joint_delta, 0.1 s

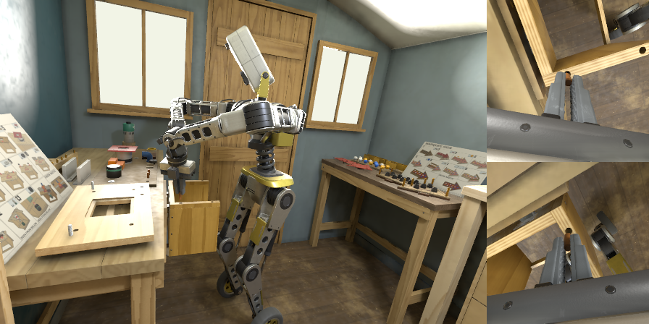R joints 90 41 -106 116 83 -76 105, 377 -139 911, 0 0 -100, -50 -87 0, 8. L joints 95 30 -112 90 110 -67 -83, 440 99 914, -18 -19 -97, -71 70 0, 8. Torso joints 445. Base. Camera 713 891 1251, -55 -80 -25, -84 54 10

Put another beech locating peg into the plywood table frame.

R490500495497488508500492 L489497498494495505498492
